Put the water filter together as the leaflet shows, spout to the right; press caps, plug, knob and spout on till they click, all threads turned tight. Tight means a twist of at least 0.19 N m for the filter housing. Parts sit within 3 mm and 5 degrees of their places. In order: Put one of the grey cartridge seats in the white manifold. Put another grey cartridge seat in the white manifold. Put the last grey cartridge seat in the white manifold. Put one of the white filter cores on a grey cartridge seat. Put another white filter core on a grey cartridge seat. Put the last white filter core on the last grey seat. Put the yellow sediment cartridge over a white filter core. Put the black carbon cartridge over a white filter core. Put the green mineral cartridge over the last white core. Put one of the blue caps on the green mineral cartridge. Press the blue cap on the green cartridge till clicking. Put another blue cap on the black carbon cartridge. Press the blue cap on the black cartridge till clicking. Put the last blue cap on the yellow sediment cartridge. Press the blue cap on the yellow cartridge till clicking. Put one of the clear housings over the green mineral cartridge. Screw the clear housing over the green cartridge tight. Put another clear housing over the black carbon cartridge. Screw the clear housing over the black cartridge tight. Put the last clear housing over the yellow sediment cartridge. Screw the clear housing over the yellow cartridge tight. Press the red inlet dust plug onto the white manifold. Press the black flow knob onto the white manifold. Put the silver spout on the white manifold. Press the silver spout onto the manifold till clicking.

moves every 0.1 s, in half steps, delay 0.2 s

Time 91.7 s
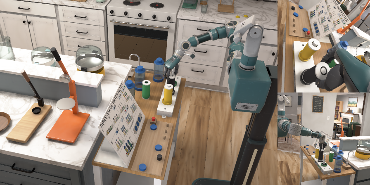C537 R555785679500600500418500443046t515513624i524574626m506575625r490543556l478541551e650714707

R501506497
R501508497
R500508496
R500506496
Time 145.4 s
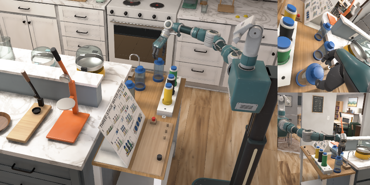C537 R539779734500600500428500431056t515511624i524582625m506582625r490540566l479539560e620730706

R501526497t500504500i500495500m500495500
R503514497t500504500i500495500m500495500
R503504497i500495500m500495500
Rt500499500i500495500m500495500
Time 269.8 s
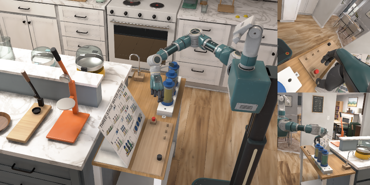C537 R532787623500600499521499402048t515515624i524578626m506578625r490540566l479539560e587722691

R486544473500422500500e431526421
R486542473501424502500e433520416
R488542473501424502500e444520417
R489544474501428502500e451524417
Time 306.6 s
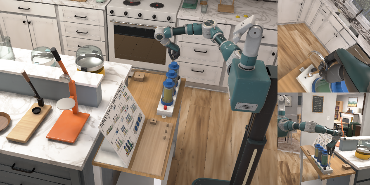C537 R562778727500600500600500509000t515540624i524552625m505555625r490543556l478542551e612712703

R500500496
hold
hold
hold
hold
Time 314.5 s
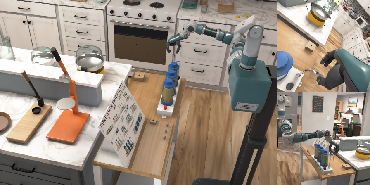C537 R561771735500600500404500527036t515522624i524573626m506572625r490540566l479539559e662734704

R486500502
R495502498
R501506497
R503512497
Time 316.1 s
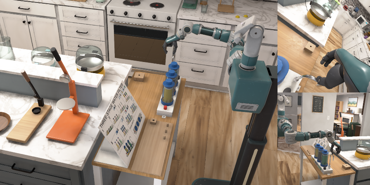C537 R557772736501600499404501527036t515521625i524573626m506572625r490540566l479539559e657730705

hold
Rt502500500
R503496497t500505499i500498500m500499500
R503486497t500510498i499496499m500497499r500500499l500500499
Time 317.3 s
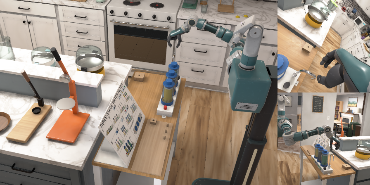C537 R565759738499600500404499528030t515524625i524569625m506569625r490540566l479539560e661733704

R556464508
R542474506
R523486503
hold
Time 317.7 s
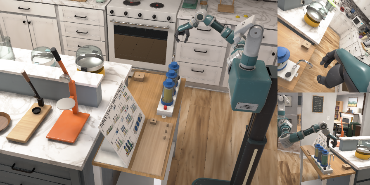C537 R577752740499600500404499528030t515524625i524569625m506569625r490540566l479539560e666737702

R501498497
hold
hold
hold
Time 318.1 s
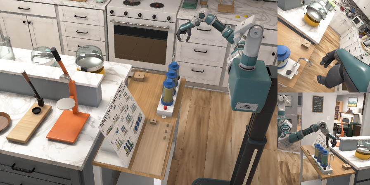C537 R579751741500600500404500528030t515524625i524569625m506569625r490540566l479539560e667738701

hold
hold
hold
hold
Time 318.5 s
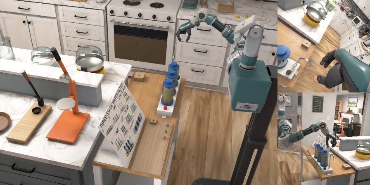C537 R579750741500600500404500528030t515524625i524569625m506569625r490540566l479539560e667738701

hold
hold
hold
hold
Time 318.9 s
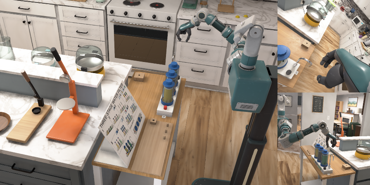C537 R579751741500600500404500528030t515524625i524569625m506569625r490540566l479539560e667738701

done
